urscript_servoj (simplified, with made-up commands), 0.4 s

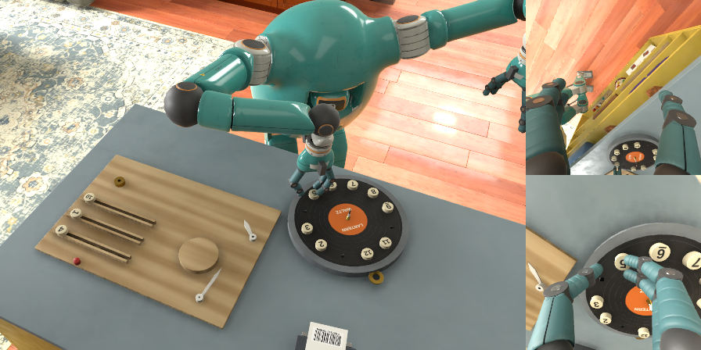R joints 126 71 -86 125 -76 84 166, 411 -155 60, 0 -6 -100, -7 100 -6, 29, tips 0 -24 145, 12 23 147, -12 22 147. L joints 137 112 -84 119 -65 105 38, 370 382 186, 0 0 -100, 100 -2 0, 126, tips 0 75 145, 12 -74 147, -12 -74 146. Torso joints 374. Base. Camera 1119 -456 986, -64 16 -75, 24 97 0
right: servoj([2.1986, 1.2413, -1.4963, 2.1863, -1.3338, 1.4741, 2.9030])
right: rq_move(196)
right: set_thumb([0.000, -0.024, 0.145])
right: set_index([0.012, 0.023, 0.147])
right: set_middle([-0.012, 0.022, 0.147])
left: servoj([2.3977, 1.9535, -1.4639, 2.0836, -1.1309, 1.8338, 0.6715])
left: rq_move(0)
left: set_thumb([0.000, 0.075, 0.145])
left: set_index([0.012, -0.074, 0.147])
left: set_middle([-0.012, -0.074, 0.146])
set_torso([0.374])
set_base([0.000, 0.000, 0.0000])

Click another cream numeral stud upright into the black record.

right: servoj([2.1664, 1.2473, -1.5199, 2.2108, -1.3862, 1.4681, 2.9143])
right: set_thumb([0.000, -0.023, 0.145])
right: set_index([0.012, 0.023, 0.146])
right: set_middle([-0.012, 0.023, 0.147])
left: servoj([2.3975, 1.9482, -1.4640, 2.0815, -1.1308, 1.8338, 0.6744])
left: set_index([0.012, -0.073, 0.146])
set_base([0.000, 0.000, -0.0001])
